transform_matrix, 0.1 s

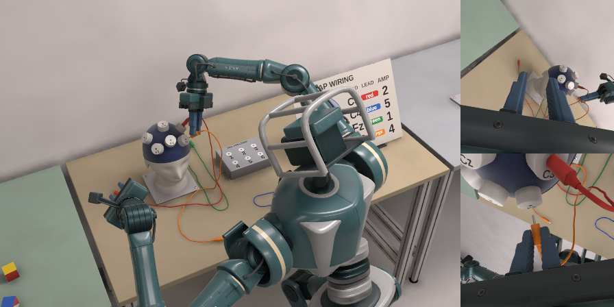R 511 -5 1031, -29 42 -86, 8 -89 -45, 11. L 375 375 1133, 86 -31 -42, -1 -82 58, 27. Base. Camera -547 860 2116, 55 -52 -66, -71 -70 -3
right matrix: 0.954 0.076 -0.289 0.511 0.197 -0.888 0.416 -0.005 -0.225 -0.454 -0.862 1.031; gripper: 0.011
left matrix: 0.518 -0.014 0.855 0.375 0.486 -0.818 -0.308 0.375 0.704 0.575 -0.417 1.133; gripper: 0.027
base: 0.000 0.000 0.000

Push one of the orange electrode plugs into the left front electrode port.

right matrix: 0.958 0.072 -0.278 0.514 0.188 -0.889 0.418 -0.002 -0.217 -0.453 -0.865 1.028; gripper: 0.001
left matrix: 0.518 -0.013 0.855 0.375 0.486 -0.818 -0.308 0.375 0.703 0.575 -0.417 1.133
